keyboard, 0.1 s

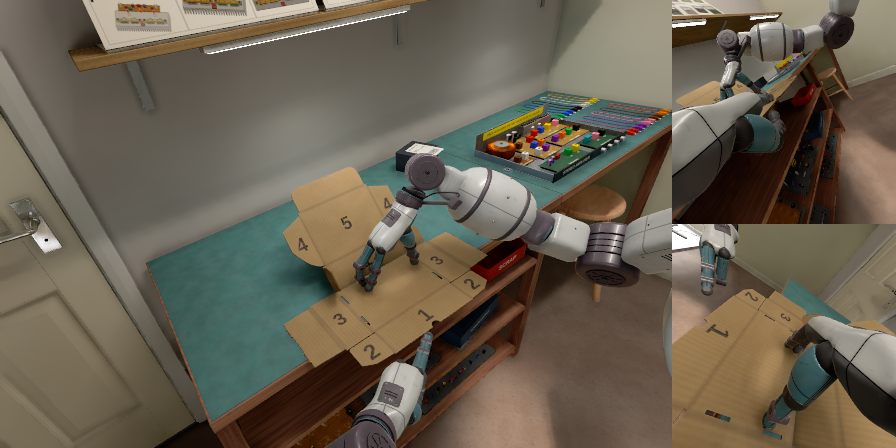R 64 610 673, -1 100 0, -86 -1 -51, 119, tips 21 -14 152, 30 130 154, 6 130 154. L 59 674 379, 15 92 35, -34 38 -86, 0, tips 38 -102 108, 38 -178 119, 8 -50 80. Base. Camera 1431, -6 56 83, 99 11 0

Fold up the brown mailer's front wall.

R> f2
